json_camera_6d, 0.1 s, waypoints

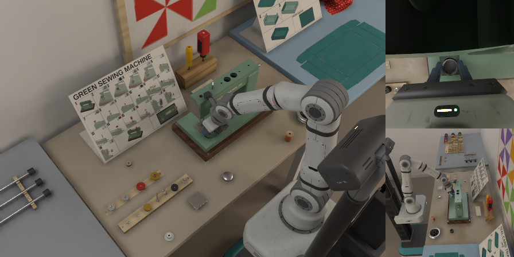R 65 3 1527, -24 35 90, 75 -52 40, 41. Base. Camera 2079, 0 -61 -79
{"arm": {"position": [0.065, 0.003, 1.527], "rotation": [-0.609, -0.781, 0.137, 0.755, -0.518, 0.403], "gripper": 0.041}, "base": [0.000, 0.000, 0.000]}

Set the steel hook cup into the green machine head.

{"arm": {"position": [0.065, 0.006, 1.531], "rotation": [-0.603, -0.786, 0.140, 0.760, -0.512, 0.399], "gripper": 0.031}, "base": [0.000, 0.000, 0.000]}
